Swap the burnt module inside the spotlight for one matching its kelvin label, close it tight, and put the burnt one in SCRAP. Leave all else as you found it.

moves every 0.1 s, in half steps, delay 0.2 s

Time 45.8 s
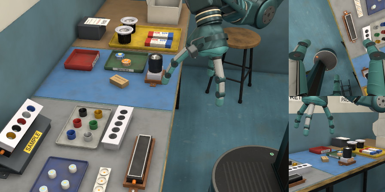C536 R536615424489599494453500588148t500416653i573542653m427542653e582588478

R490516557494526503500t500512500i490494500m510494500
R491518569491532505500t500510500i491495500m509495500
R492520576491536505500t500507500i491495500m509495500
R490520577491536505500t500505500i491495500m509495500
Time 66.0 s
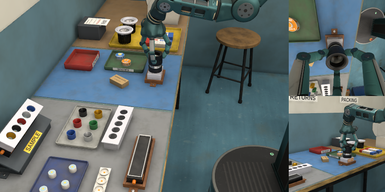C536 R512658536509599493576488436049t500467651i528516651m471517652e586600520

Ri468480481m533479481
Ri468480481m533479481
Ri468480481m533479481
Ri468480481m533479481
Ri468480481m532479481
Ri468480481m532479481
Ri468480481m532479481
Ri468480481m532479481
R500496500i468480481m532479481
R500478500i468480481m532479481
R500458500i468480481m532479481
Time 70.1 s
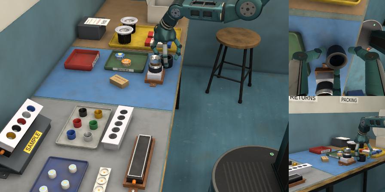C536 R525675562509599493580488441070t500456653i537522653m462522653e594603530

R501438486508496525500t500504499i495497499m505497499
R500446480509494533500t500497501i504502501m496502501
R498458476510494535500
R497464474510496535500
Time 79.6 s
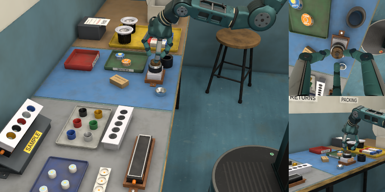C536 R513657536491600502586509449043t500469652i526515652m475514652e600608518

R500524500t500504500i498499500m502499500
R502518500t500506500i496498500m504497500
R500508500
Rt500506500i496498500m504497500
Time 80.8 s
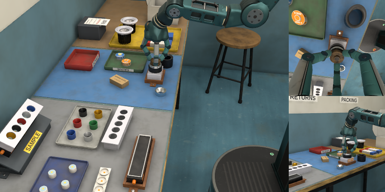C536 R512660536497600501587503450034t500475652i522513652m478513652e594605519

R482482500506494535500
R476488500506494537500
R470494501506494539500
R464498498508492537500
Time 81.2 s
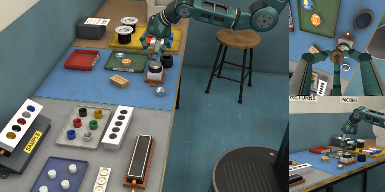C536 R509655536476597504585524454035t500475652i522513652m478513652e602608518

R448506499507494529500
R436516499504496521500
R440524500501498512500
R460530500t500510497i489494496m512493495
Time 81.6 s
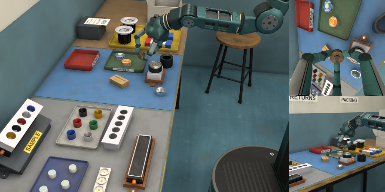C536 R499655536454588508579545459035t500475652i522513652m478513652e606610517

R480520500t500511496i488493494m513492494
hold
Rm513492494
Rt500509497i490495496m511493495
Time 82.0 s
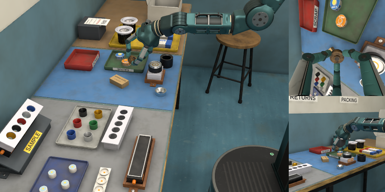C536 R491660536451587507578548460034t500475652i522513652m478513652e598607518

Rt500508497i491495497m510493496 B501500500
B507500497
B519500492
B534500487
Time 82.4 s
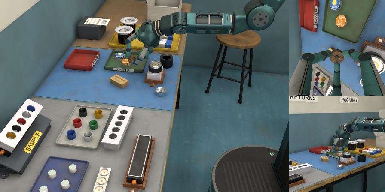C536 R491659536451587507578548460035t500475652i522513652m478513652e598607518

B547499482
B556499478
B561499476
B564499476
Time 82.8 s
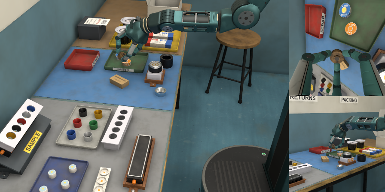C536 R478659543451586510576548457035t500475652i522513652m477513652e586607520

B563498475
B557499478
B549499482
B538499487
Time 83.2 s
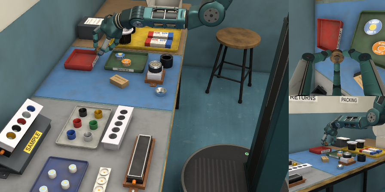C536 R453660557452587513573548451035t500475652i522513652m477513652e561607526

B525500490
hold
R508494497502500502500
hold
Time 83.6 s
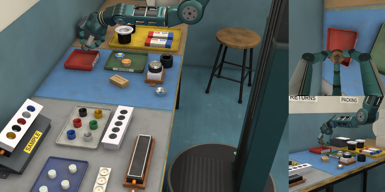C536 R440660565453587514572547449035t500475652i522513652m477513652e544607531

hold
hold
hold
hold
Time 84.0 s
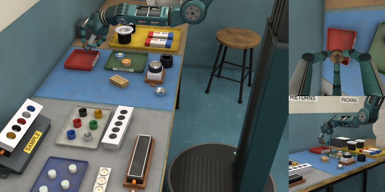C536 R442659564452586515571549449035t500475652i522513652m477513652e545607531

hold
hold
R502498500
hold
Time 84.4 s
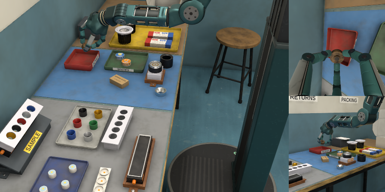C536 R441660564452586515571548449035t500475652i522513652m477513652e544607531

R487508505500500498500
R471522511498500496500
R462534514497500494500
R469546513497500494500t500509497i490495496m511492495
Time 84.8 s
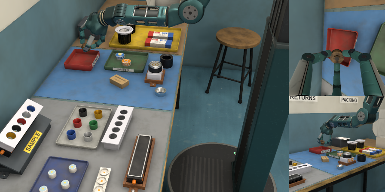C536 R440661565453587515572548449035t500475652i522513652m477513652e544607531

R475552510499500494500t500510496i488494495m513491494
R485546507499500494500t500511495i487493494m514491493
R494536501t500512496i486493494m515490493
R500528500t500509497i489494496m511492495
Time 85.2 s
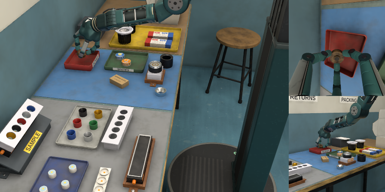C536 R434670568457589514574543448035t500475652i522513652m478513652e531599535

R500518498t500503499i496498499m504497499
Rt500499500i501500500m499500500
Rt500499500i501501500m499501500
R500500498t500498500i502501500m498501500
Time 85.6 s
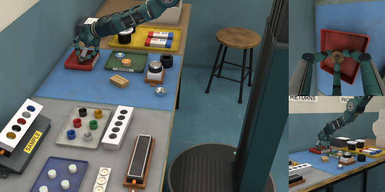C536 R433676568458590513574542448036t500474653i523513652m477513652e523594537

Rt500498500i502501500m498501500
Rt500494500i505503500m496503500
Ri504502500
R500500502t500499500i501501500m499501500
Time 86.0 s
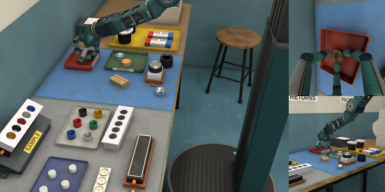C536 R433676567458590513574542448040t500472653i525514652m475514653e523594537

R500490504500502500500t500497500i503502500m497502500
R500478502
R500472500
R502472498t500498500i502501500m498501500
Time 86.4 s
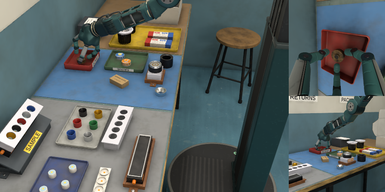C536 R433674568458590514574542447050t500467653i529517652m471517653e524594537

R510472497496508502500t500495500i504502500m496502500
R521474496492518503500
R537476494488526503500
R551482493487532505500
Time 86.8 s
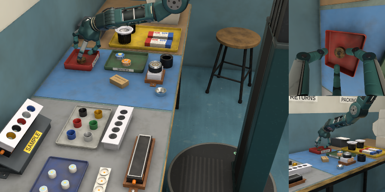C536 R434668567458590513571542444058t500462653i532519652m468519653e530599535

R561488492485534507500
R563490492485534507500
R565494491485532505500
R567496491487532505500
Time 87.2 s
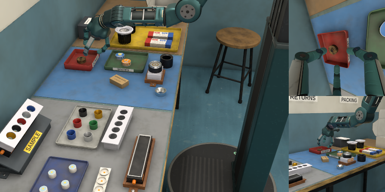C536 R445665566457589514555538425062t500460653i534520652m466520653e541605531

R569498493487534505500
R569500491487534505500
R571502491485532505500
R573504491485532507500
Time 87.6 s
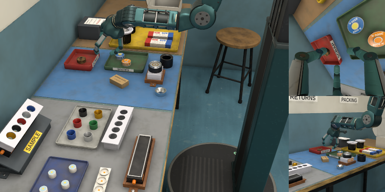C536 R460664564457589516533532411062t500460653i534520652m466520653e553610527

R571506491487534507500
R569508491487534505500
R565510491485532505500
R559510492487528505500
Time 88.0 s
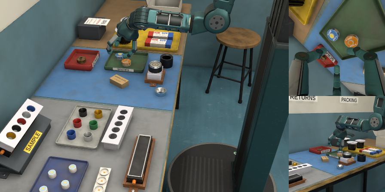C536 R475665562457588517509523403062t500460653i534520652m466520653e565613524

R545510495490522503500
R528508497494516501500
R512506499
hold
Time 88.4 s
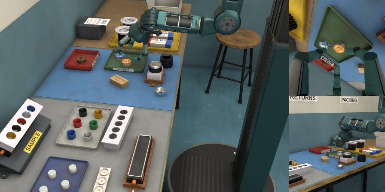C536 R486667561457588518490515402062t500460653i534520652m466520653e574613523

hold
hold
hold
hold
hold
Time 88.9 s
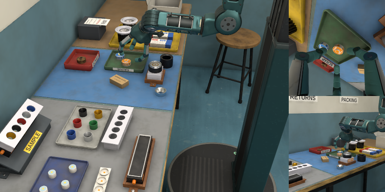C536 R487667561457589518488515402062t500460653i534520652m466520653e574613523

R494502501495500491500t500506500i496498500m505497500
R485504505492500483500
R477508506489500473500t500506500i496498500m505497500
R477512506487500467500t500502500i499499500m502499500
R479516506486500464500t500505498i494497498m506496498
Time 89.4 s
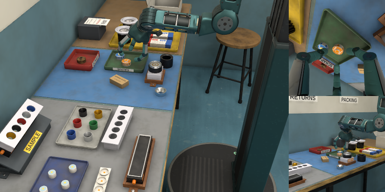C536 R486667561461590516489513401057t500463653i532519652m468518653e570613523

R483520506486500464500t500501500i498499500m501500500
R487520505485500466500
R492520501489498473500
R496522500494498483500t500499500
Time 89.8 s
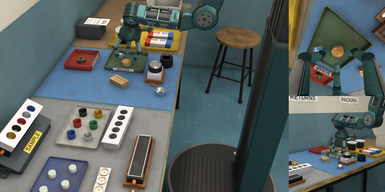C536 R482671562483598507491506401046t500469652i528516651m474515652e553610527

R500524500497500492500t500503500i498499500m503499500
R502518500t500505500i496498500m505497500
R500508500t500505500
Rt500505500i496498500m505497500
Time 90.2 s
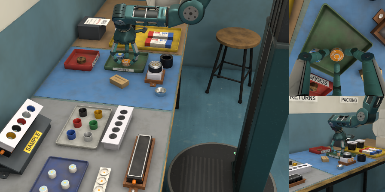C536 R481676562500600500492500400047t500468653i528516652m473516653e543607530

Rt500504500i496498500
Rt500501500i499499500m501500500
Rt500505498i495497498m506496497
R500498500t500509496i489494495m512493494
R500480500502494502500t500511495i487493494m514492493
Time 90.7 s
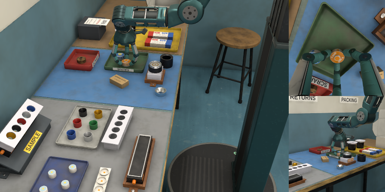C536 R481677562500600500492500400037t500474653i524514653m477513653e543606530

R500458500504488504500t500510496m513493494
R498446500507480509500
R496446498511472511500t500510496i487493494m513493494
R496452498513468511500m513492494
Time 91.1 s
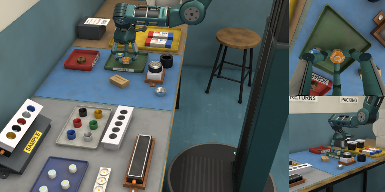C536 R481674562499600501495501400035t500475652i523514652m479512652e545607529

R494460497513466511500
R492466499513466513500
R490470499511466513500
R490474497511466513500
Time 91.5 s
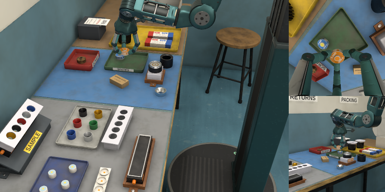C536 R480663562490599508517510402034t500475652i523513652m479512652e554610527

R490476497513466513500
R490478497513468513500
R488478499511468513500
R486480499511466513500
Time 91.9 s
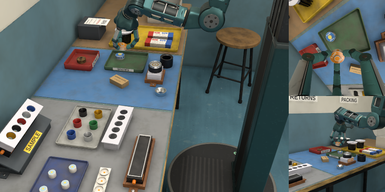C536 R478657561478597513539521411034t500475652i523513652m479512652e562612525

R484482498513466511500
R478482498511470511500
R470480497509474511500
R462490494505484507500
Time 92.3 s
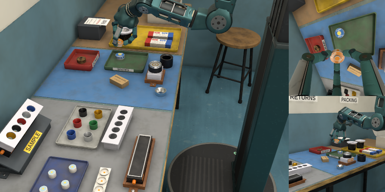C536 R474652561466593514557532425034t500475652i523513652m479512652e568613524

R462502494
R474504495
hold
R500500500
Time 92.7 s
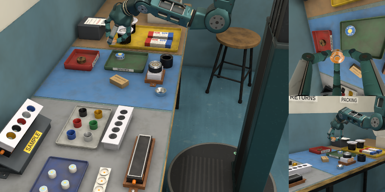C536 R467650560460591514564538434034t500475652i523513652m479512652e565613525

hold
hold
hold
B497500501
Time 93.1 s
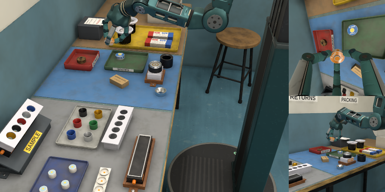C536 R466650560460591514564538434034t500475652i523513652m479512652e564613525

B487500505
B473500512
B459499520
B449498526
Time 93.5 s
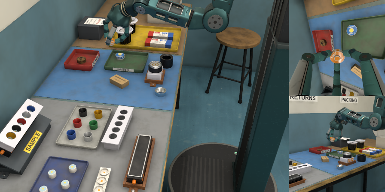C536 R466651560460591514564538434034t500475652i523513652m479512652e566613525

R508494497 B441498527
B437498527
B437498527
B440498526
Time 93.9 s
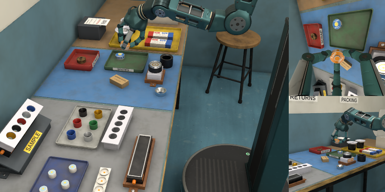C536 R486651549459591511568538437034t500475652i523513652m479512652e585613520

B448498522
B458498517
B471499511
B485499504
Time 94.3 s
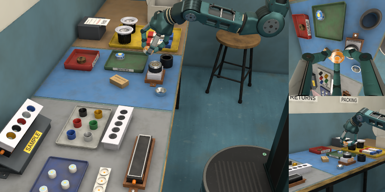C536 R506650539459591509572538442034t500475652i523513652m479512652e610613516

hold
hold
hold
hold
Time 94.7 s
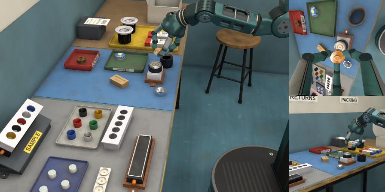C536 R516650534458591507574539444034t500475652i523513652m479512652e618613515

hold
hold
hold
hold
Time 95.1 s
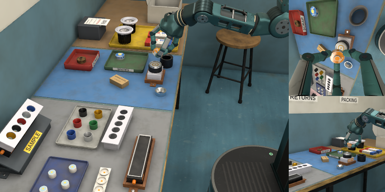C536 R515651534459591507574538444034t500475652i523513652m479512652e618613515

hold
hold
R500498500498506496500 B500500500
R500496500495514491500
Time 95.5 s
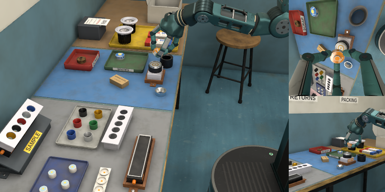C536 R515651534459591507574538444034t500475652i523513652m479512652e618613515

R496496502493520487500
R492500501492524483500
R490500503492528481500
R492500501490530481500
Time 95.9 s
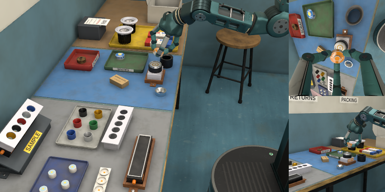C536 R516650534464593508570533437034t500475652i523513652m479512652e614612515

R494500503490530481500
R494502503490528481500
R492504503492528481500
R492506503492528481500
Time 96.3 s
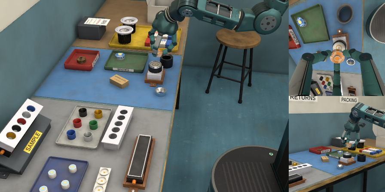C536 R514651535478597507559519421034t500475652i523513652m479512652e602609515

R492508501492528483500
R494508503492526483500
R498508502493520487500
R498506502495514491500
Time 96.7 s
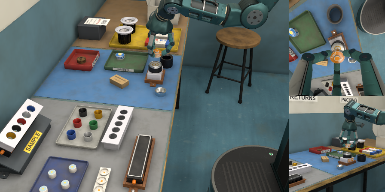C536 R513652535493600504543506410034t500475652i523513652m479512652e590604515

hold
hold
R502500500500500500500
hold
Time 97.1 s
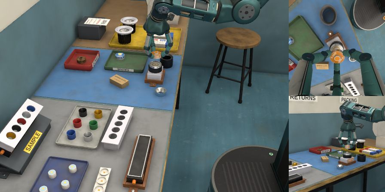C536 R513653536500600500534500406034t500475652i523513652m479512652e584600516

hold
hold
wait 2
R496516500
R494532499
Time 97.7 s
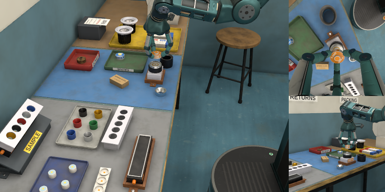C536 R513653536500600500533500406034t500475652i523513652m479512652e585600516

R496534500
R500528500
R500524500
R502520500
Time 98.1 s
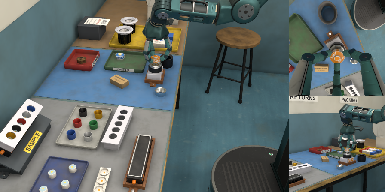C536 R512659536500600500533500406034t500475652i523513652m479512652e584600516

R500510500
R500504500
hold
Rt500511496i487492495m513493495
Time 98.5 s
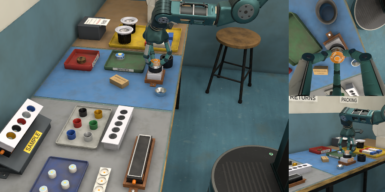C536 R512662536500600500533500406034t500475652i523513652m479512652e584600516

Rt500508497i490494496m510495496
Rt500503499i496498499m504498499
Rt500499500i501500500m499500500
Rt500499500
Rt500498500i501501500m498501500
Rt500498500i502501500m498501500
Rt500496500i503502500m497502500
Rm497502500
Rt500497500i501501500m497502500
hold
R500498500t500497500i502501500m497502500
